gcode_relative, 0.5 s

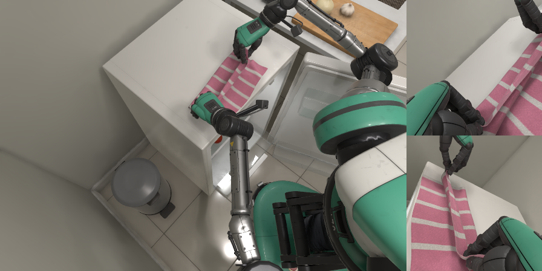R 289 -551 910, 10 3 -99, 94 32 11, 0, tips 15 45 123, 23 53 127, 4 49 126, -12 47 122, -28 49 109. L 424 -354 910, 13 -23 -97, -49 83 -26, 0, tips 14 -42 124, 22 -50 126, 5 -49 126, -13 -47 121, -28 -49 109. Camera 425 42 1637, 2 -40 -92, -100 5 -5

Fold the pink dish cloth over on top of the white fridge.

T1 G91 G1 X-0.9 Y0.5 Z0.0
T2 G91 G1 X-0.8 Y0.5 Z-0.4 A0.4 B0.1 C0.4 S0.0
